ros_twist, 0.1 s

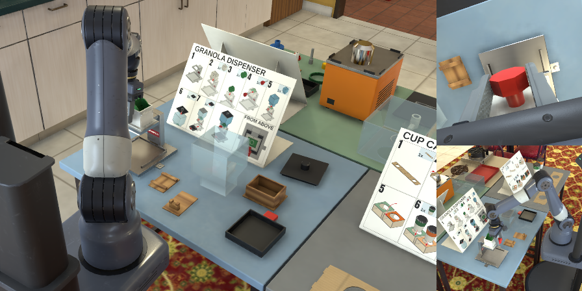R 421 255 180, -17 2 -99, 12 99 0, 43. Base. Camera -583 -626 991, 72 39 -57, 50 -86 4

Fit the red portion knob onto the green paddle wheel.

twist: {linear: {x: 0.001, y: -0.002, z: -0.004}, angular: {x: 0.00, y: 0.00, z: 0.00}}
gripper: {position: 0.065}
cmd_vel: {linear: {x: 0.000, y: 0.000}, angular: {z: 0.00}}
